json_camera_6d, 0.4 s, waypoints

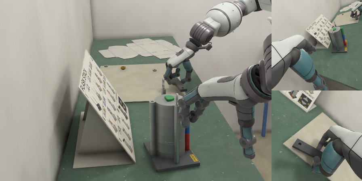R 191 -29 1674, 4 93 37, -99 9 -14, 12, tips 24 34 134, 27 78 136, 9 54 82. L 168 87 751, 0 83 56, 70 40 -60, 119, tips 22 14 152, 30 -130 154, 6 -130 154. Base. Camera 620, -4 -93 -36
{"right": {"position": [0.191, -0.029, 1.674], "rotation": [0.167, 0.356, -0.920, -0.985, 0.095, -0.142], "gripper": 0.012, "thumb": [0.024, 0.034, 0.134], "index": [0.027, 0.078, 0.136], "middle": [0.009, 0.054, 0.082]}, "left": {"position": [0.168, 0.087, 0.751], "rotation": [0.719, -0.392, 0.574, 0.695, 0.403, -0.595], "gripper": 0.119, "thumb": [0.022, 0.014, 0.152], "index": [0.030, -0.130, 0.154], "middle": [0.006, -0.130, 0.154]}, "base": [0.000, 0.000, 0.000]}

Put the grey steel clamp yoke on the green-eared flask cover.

{"right": {"position": [0.190, -0.042, 1.669], "rotation": [0.167, 0.354, -0.920, -0.985, 0.095, -0.142], "gripper": 0.000, "thumb": [0.025, 0.050, 0.127], "index": [0.030, 0.061, 0.127], "middle": [0.009, 0.055, 0.079]}, "left": {"position": [0.168, 0.087, 0.751], "rotation": [0.716, -0.392, 0.578, 0.698, 0.399, -0.594], "gripper": 0.119, "thumb": [0.022, 0.014, 0.152], "index": [0.030, -0.130, 0.154], "middle": [0.006, -0.130, 0.154]}, "base": [0.000, 0.000, 0.000]}
